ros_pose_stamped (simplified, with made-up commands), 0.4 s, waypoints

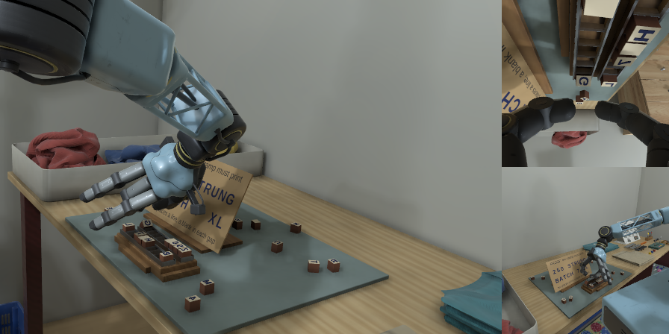R 526 87 85, -26 61 -75, -95 -32 6, 21, tips 0 -23 158, 30 125 156, 0 21 160, -30 124 157. Base. Camera 288 -922 443, 40 88 -25, 92 -39 8
pose: {position: {x: 0.5257, y: 0.0869, z: 0.0845}, orientation: {x: -0.753, y: 0.554, z: 0.305, w: 0.183}}
gripper: {position: 0.0212}
thumb: {thumb_x: 0.0000, thumb_y: -0.0234, thumb_z: 0.1576}
index: {index_x: 0.0303, index_y: 0.1247, index_z: 0.1565}
middle: {middle_x: 0.0000, middle_y: 0.0211, middle_z: 0.1603}
ring: {ring_x: -0.0303, ring_y: 0.1244, ring_z: 0.1569}
base: {forward: 0.0000, left: 0.0000, turn_left: 0.000}

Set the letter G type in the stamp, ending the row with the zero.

pose: {position: {x: 0.5276, y: 0.0818, z: 0.0585}, orientation: {x: -0.753, y: 0.554, z: 0.305, w: 0.183}}
gripper: {position: 0.0213}
thumb: {thumb_x: 0.0000, thumb_y: -0.0236, thumb_z: 0.1577}
middle: {middle_x: 0.0000, middle_y: 0.0194, middle_z: 0.1598}
ring: {ring_x: -0.0303, ring_y: 0.1236, ring_z: 0.1576}
base: {forward: 0.0006, left: 0.0000, turn_left: 0.000}
